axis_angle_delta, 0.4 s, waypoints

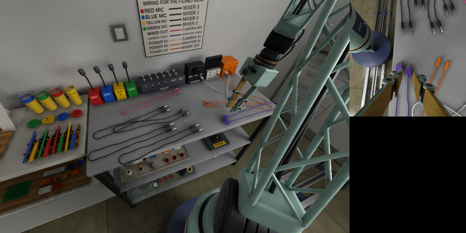R 446 -312 92, 3 28 -96, 99 -11 0, 31. Base. Head -22 47. Camera 54 180 607, 63 -25 -74, -37 -93 0

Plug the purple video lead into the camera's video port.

position: 0.5 -0.9 -6.6; rotation: -0.02 0.00 1.00 5.8
base: 0.0 0.0 0.0
